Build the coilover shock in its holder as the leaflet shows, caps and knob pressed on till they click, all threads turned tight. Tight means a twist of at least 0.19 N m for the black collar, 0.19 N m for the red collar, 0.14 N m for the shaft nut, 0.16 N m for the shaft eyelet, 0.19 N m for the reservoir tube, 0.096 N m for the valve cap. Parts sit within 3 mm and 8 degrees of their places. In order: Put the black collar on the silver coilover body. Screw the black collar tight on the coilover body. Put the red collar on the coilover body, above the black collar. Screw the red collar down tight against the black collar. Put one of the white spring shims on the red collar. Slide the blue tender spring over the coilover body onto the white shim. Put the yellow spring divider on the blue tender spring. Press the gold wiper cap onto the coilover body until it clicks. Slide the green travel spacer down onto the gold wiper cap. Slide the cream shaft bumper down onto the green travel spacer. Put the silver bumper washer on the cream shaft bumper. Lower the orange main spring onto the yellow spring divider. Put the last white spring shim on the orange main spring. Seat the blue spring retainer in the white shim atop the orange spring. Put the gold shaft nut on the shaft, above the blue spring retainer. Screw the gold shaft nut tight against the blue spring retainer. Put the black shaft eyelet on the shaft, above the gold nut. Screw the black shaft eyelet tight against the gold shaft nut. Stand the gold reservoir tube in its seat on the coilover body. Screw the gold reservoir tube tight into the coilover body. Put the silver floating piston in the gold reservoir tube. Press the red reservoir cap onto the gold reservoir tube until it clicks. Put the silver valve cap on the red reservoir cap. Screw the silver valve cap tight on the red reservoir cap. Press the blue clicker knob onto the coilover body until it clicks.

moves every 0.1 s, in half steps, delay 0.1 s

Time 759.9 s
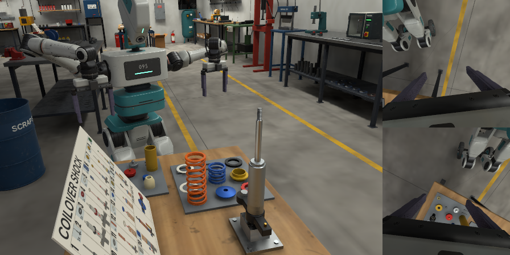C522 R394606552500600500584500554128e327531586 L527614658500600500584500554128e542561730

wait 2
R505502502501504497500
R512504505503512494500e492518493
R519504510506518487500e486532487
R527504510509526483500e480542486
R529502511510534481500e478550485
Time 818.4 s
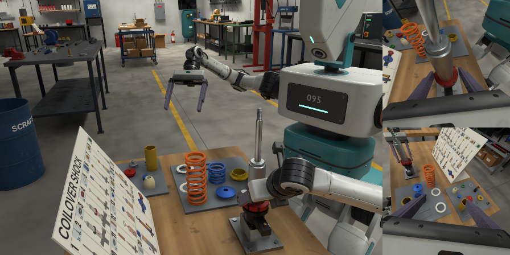C522 R485595537478571433405500531128e556587614 L538630431485571569598500520080e621599373

hold
hold
L500502500514500504500
L499502498531500506500
L500502496542500509500
L500500496547500510500
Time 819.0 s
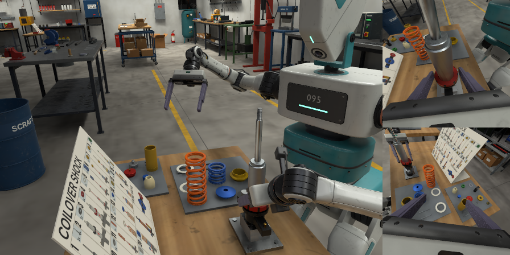C522 R485595537478571433405500531128e556587614 L538630431483555582598500520080e624605375

L501502497539500508500
L500502500528500505500
L505500502515500503500
L507502512
L496514558
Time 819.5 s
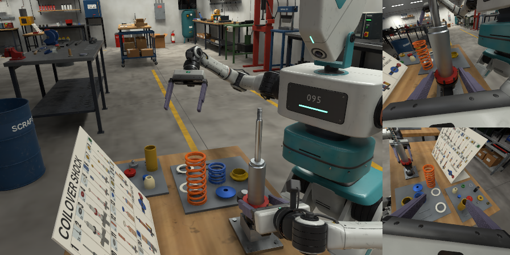C522 R485595537478571433405500531128e556587614 L539630431481534592598500521080e627613377

L484524597
L478520575
L482508517
L496488445
L516476403500500500500
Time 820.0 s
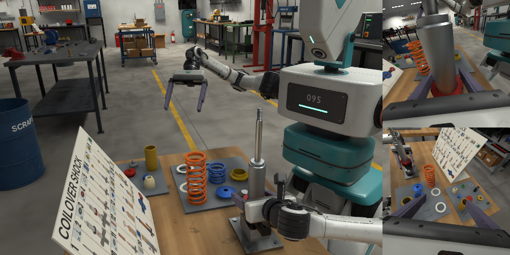C522 R485595537478571433405500531128e556587614 L535633440481534592598500520081e623615380

L522480425
L522492485
L504512555
L483524595
L478522575
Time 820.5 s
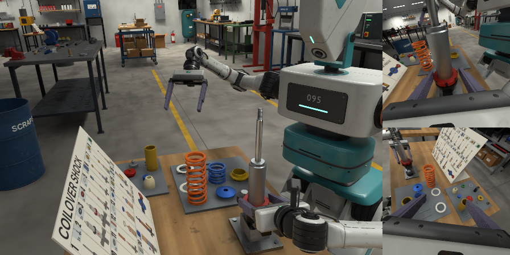C522 R485595537478571433405500531128e556587614 L537632438479534592598501522080e625616380

L480508518
L497488446
L516476403
L524480424
L521492484
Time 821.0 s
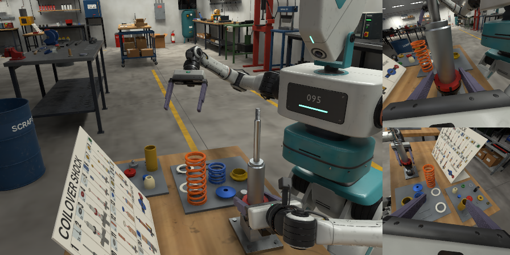C522 R485595537478571433405500531128e556587614 L538630431480534592598500521080e626613378

L504512555e505508504
L484524597
L477520573
L481506515
L496488445
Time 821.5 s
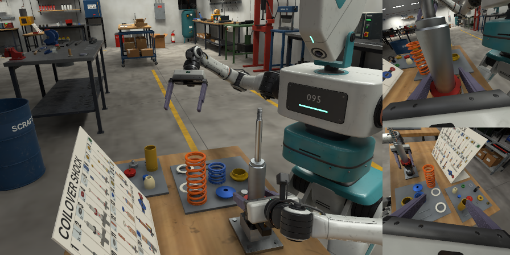C522 R485595537478571433405500531128e556587614 L535633444481534592598500521080e623615381

L516476403
L523480427
L521492484
L504512555
L484524597
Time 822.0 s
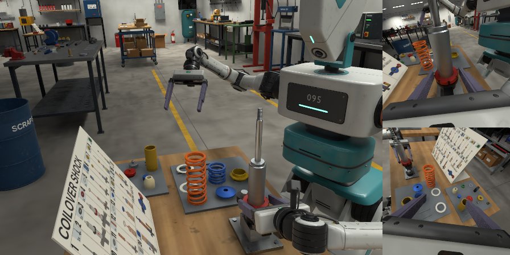C522 R485595537478571433405500531128e556587614 L539631433480535592598500521080e626613378

L479520572
L481508515
L496488445
L516476403
L525480426
